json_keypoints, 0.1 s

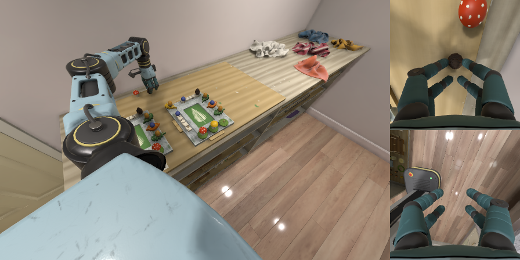R 308 -397 970, 0 0 -100, 19 -98 0, 40, tips 18 -28 131, 19 28 131, -19 28 131, -19 -28 131. L 371 691 882, 0 0 -100, 9 100 0, 22, tips 19 19 130, 19 -19 131, -19 -11 129, -19 12 129. Base. Head 46 53. Camera 103 54 1344, 41 43 -80, 72 -69 0
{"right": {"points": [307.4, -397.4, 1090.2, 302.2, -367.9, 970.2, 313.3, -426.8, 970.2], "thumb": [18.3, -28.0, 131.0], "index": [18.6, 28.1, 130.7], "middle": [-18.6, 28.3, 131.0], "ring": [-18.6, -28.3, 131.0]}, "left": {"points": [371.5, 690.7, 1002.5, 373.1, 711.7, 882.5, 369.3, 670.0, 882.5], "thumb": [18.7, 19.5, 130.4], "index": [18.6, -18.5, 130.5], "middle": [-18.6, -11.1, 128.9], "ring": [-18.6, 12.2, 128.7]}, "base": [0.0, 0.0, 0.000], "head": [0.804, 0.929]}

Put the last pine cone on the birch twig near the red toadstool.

{"right": {"points": [307.4, -397.5, 1090.2, 302.1, -367.9, 970.2, 313.3, -426.8, 970.2], "thumb": [18.3, -27.8, 131.1], "index": [18.6, 28.2, 130.6], "middle": [-18.6, 28.4, 130.9], "ring": [-18.6, -28.4, 130.9]}, "left": {"points": [371.0, 688.5, 1009.5, 372.0, 702.0, 889.6, 369.6, 675.3, 889.5], "thumb": [18.7, 11.9, 127.9], "index": [18.6, -6.3, 125.9], "middle": [-18.6, -4.1, 126.9], "ring": [-18.6, 5.2, 126.7]}, "base": [0.1, 0.0, 0.000], "head": [0.802, 0.929]}
